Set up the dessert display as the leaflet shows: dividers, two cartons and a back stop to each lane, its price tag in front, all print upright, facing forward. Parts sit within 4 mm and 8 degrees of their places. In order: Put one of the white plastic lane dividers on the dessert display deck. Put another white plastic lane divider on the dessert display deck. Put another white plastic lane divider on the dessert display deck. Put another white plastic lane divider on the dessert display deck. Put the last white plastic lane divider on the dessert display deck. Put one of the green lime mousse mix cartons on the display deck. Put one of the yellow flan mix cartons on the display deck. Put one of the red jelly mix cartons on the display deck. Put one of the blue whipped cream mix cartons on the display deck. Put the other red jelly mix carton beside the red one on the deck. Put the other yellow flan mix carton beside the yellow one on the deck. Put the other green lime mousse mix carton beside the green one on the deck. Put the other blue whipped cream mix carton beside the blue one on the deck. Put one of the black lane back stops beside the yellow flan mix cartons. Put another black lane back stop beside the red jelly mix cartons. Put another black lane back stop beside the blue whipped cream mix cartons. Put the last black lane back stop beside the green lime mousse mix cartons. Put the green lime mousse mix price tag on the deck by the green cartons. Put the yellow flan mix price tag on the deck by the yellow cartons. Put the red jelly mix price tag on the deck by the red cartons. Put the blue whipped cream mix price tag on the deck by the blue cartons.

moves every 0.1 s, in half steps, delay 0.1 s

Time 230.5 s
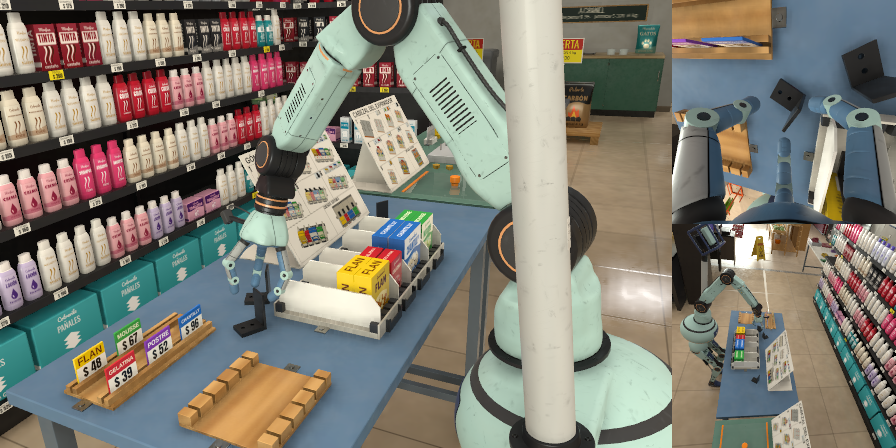C521 R458619488475595484579530553063t500461646i534520646m465520646e524499460

R491468494517500472500t500504499i496497499m505497499
R488490491529500453500t500499501i501500501m499500501
R486502492537500444500
R485508494542500441500
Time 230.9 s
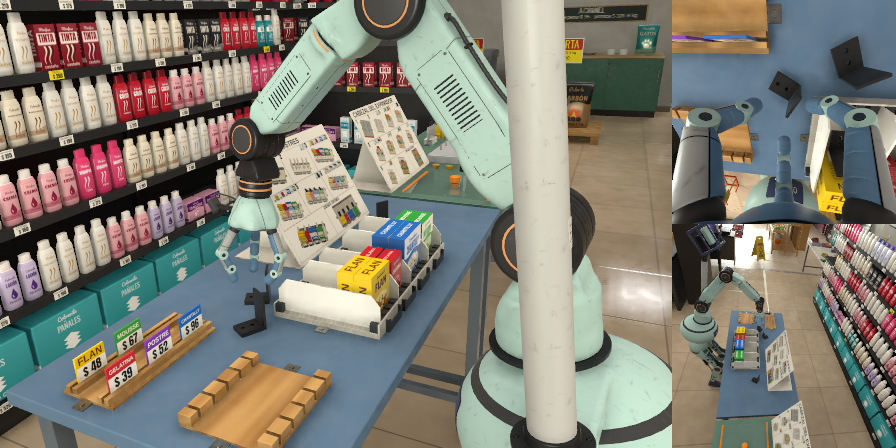C521 R457614487499600498583502555058t500463646i532518646m468518646e517501455

R487510495542500441500t500499500
R487514495541500445500
R489522496533500455500
R493526495522500470500
